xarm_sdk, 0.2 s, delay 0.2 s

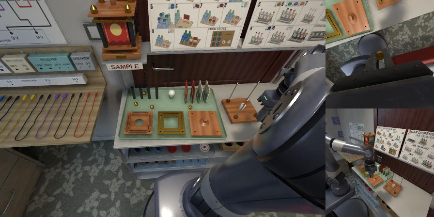R 283 -231 278, 2 -1 -100, -2 -100 1, 22. Base. Camera 16 147 691, 62 -3 -78, -6 -100 0
arm.set_servo_cartesian([282.9, -231.3, 277.7, 179.6, -1.4, -0.9])
arm.set_gripper_position(170)
base.move(0.0, 0.0, 0.0)

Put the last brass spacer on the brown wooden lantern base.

arm.set_servo_cartesian([282.7, -231.2, 278.1, 179.6, -1.4, -0.9])
arm.set_gripper_position(150)
base.move(-1.5, -33.8, 0.0)
